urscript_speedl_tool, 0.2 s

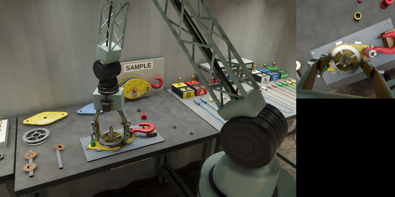R -163 660 932, 0 100 0, 100 0 -9, 117. Camera 694, 0 44 90, 100 -1 0

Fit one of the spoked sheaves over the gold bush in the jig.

speedl(in_tool([0.000, 0.000, 0.006, 0.00, 0.00, 0.00]), a=5)
rq_move(64)
